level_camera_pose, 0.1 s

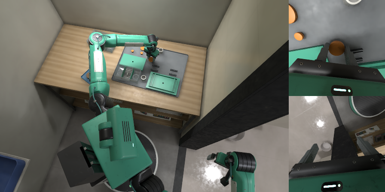R 363 922 25, 0 100 0, -90 0 44, 110. L 40 1175 821, 1 100 0, 79 -1 -61, 43. Base. Camera 2014, -1 92 39, 100 1 0
R591730256500600500410500544110 L510794455501600500579499439043 B500500500

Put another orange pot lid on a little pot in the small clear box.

L511792457502600502576500435033
